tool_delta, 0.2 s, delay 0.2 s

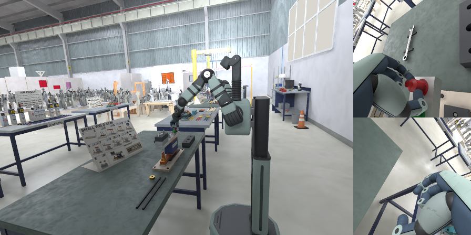R 101 204 1813, 0 100 0, -87 0 49, 26, tips 13 13 91, 13 66 91, 5 37 62, -8 34 55. L -28 355 1321, -1 100 1, 45 1 -89, 8, tips 14 -24 91, 15 -53 93, 5 -38 53, -8 -36 47. Base. Camera 518, -1 19 98, 100 6 0

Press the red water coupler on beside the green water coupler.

R500500500500500500501t500500500i500500500m500500500r500500500 L499500477500500500509t499508500i499492499m500501503r500501502 B500500500
